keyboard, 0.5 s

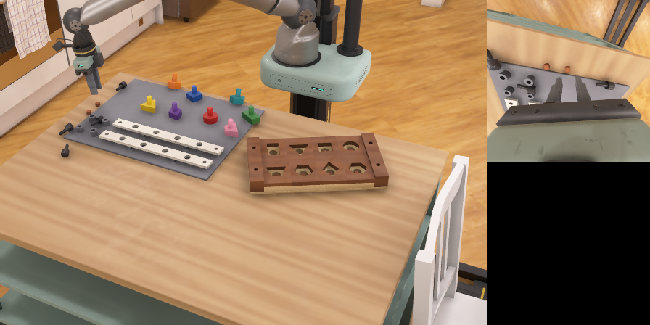R -475 1033 1766, 11 99 -3, 15 1 99, 25. Camera 1098, -1 60 80, 100 1 0

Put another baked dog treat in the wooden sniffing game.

> a1 f36 s2 e1
